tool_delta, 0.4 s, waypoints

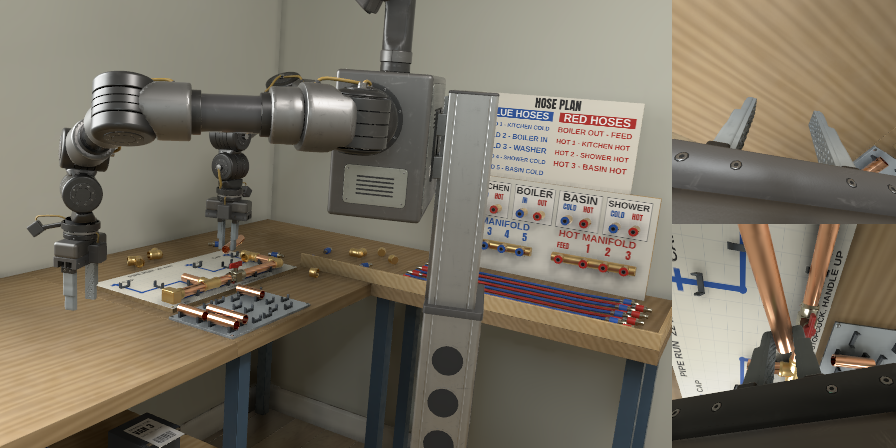R -254 451 1796, 0 100 0, 99 0 -17, 20. L -459 450 1294, 0 100 0, 19 0 98, 60. Base. Camera 542, 1 20 98, 100 -7 0

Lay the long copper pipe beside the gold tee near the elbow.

R545457523500500535480 L500500500500499501500
